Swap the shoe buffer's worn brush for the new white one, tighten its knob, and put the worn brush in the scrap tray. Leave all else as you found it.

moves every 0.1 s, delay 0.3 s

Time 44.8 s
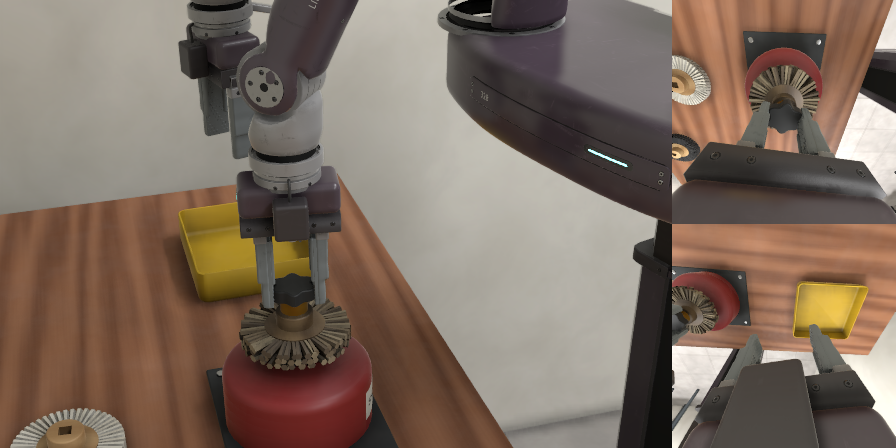C528 R469605511500600500452500588070e495483507 L489626460501600500600499509040e524511445

hold
hold
L502499500500500500500
hold
hold
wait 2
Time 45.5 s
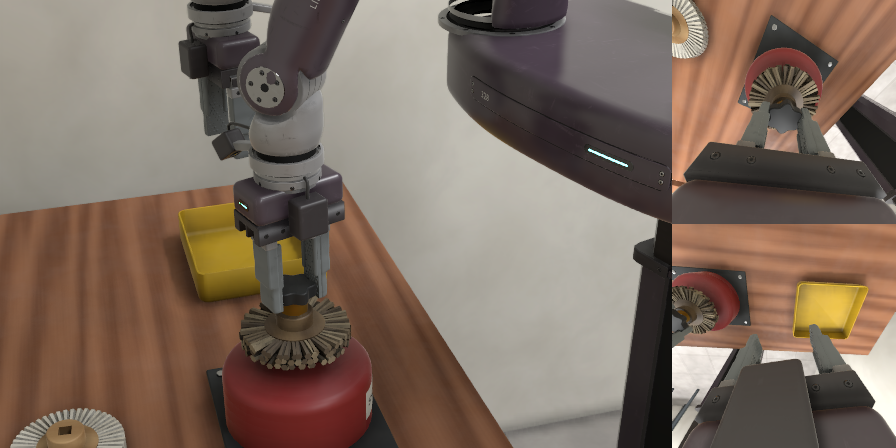C528 R469605511500600500452500588070e495483507 L489626460501600500584499554040e524511445

hold
hold
hold
L501499500500500500515
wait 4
L502499499500514501500
L502499500500536501500
L502499501500550501500
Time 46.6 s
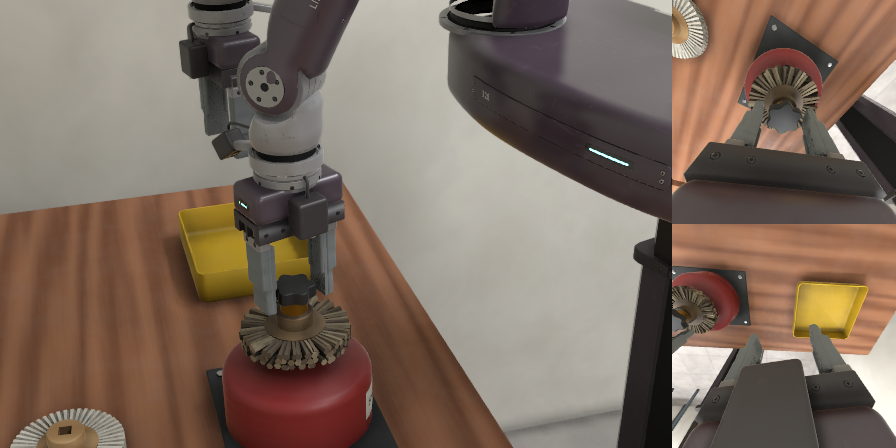C528 R469605511500600500452500588070e495483507 L489626460501600500584499554055e524511445

L501499500500553501500
L501499500500553500500
L501499500500553500500
L501499500500553500500
L502499499500554500500
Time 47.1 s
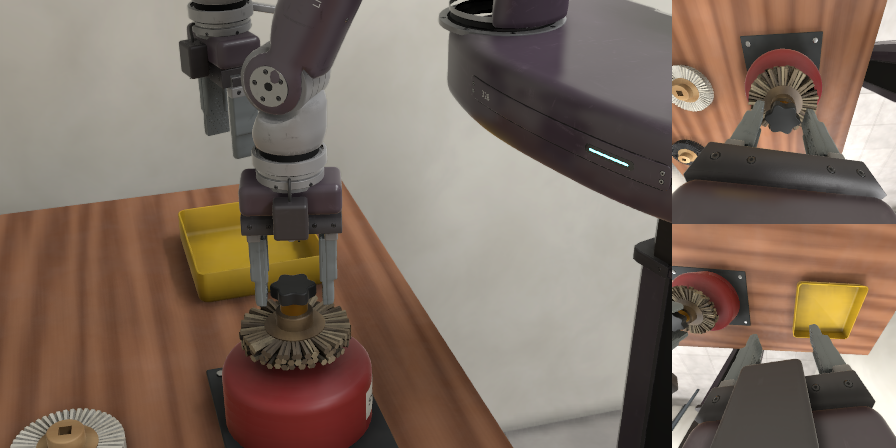C528 R469605511500600500452500588070e495483507 L489626460500600500600500492055e525511445

L502499499500553500500
L502499499500553500500
L501499500500553500500
L501499500500553501500
L501499500500553501500
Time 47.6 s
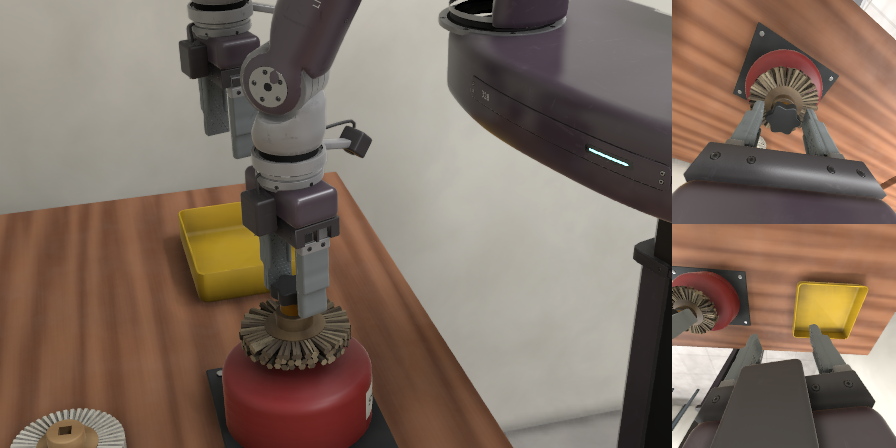C528 R469605511500600500452500588070e495483507 L489626460500600500546500411055e525511445

L502499499499553500500
L502499499499553500500
L501500500500553500500
L501499500500553500500
L501499499500553501500
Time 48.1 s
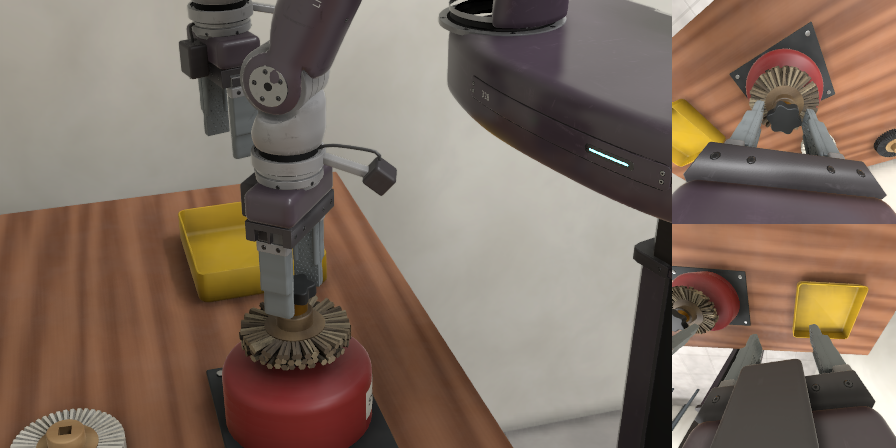C528 R469605511500600500452500588070e495483507 L489626460500600500459500409055e525511445

L501499499500553501500
L502499500500553500500
L502499500500553500500
L501499500500553501500
L501499499500553501500
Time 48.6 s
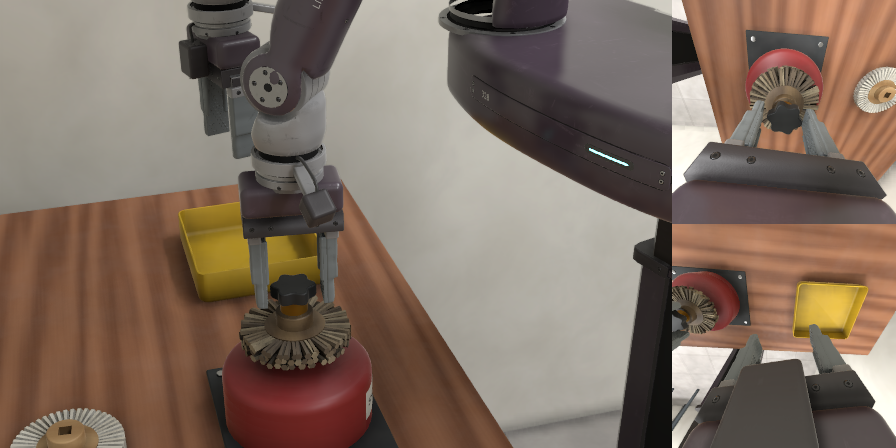C528 R469605511500600500452500588070e495483507 L489626460500600500400500497055e525511444

L501499499500552500500
L501499500500553500500
L501499500500553501500
L501499500500539501500
L501499500500517501500
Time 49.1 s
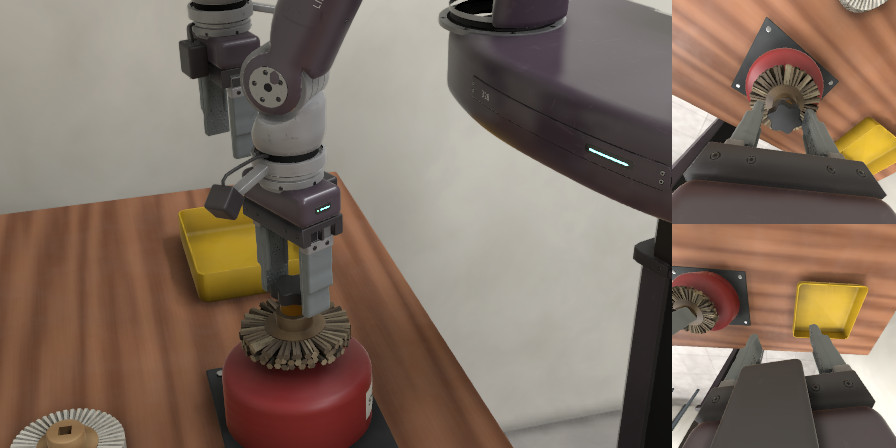C528 R469605511500600500452500588070e495483507 L489626460500600500444500583055e525511444

hold
L502499499500500500500
hold
L501499499500500500460
L501499500500500500460
